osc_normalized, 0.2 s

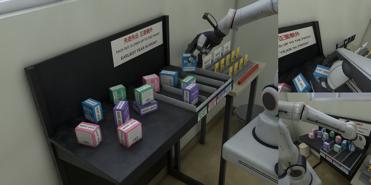R 569 -84 128, 34 51 -79, 74 -66 -11, 37, tips 21 38 177, 34 96 178, 9 97 179, -14 58 89, -30 56 80. Base. Camera -262 942 651, 68 -55 -48, -66 -75 -8

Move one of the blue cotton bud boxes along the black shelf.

[-0.144, -0.068, -0.004, -0.002, 0.005, 0.228, 0.51, 0.000, 0.000, 0.000, 0.000, 0.000, 0.000, 0.000, 0.000, 0.000, 0.000, -0.004, 0.011, -0.002, -0.001, 0.006, 0.000, 0.000, 0.000]
